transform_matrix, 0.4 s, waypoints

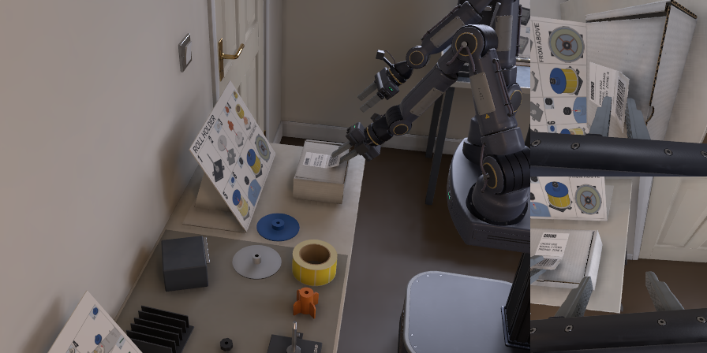R 471 -192 189, 69 13 -72, 18 -98 -1, 70. L 520 6 96, 74 1 -67, -67 -1 -74, 18. Base. Camera 385 1613 1141, 18 -80 -57, -98 -22 0
right matrix: 0.705 0.180 0.686 0.471 0.124 -0.984 0.131 -0.192 0.698 -0.007 -0.716 0.189; gripper: 0.070
left matrix: 0.016 -0.669 0.743 0.520 -1.000 -0.010 0.012 0.006 -0.001 -0.743 -0.670 0.096; gripper: 0.018
base: 0.000 0.000 0.000

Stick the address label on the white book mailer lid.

right matrix: 0.701 0.182 0.690 0.471 0.128 -0.983 0.130 -0.192 0.702 -0.003 -0.712 0.189
left matrix: 0.019 -0.672 0.740 0.494 -1.000 -0.010 0.017 0.005 -0.005 -0.740 -0.672 0.108
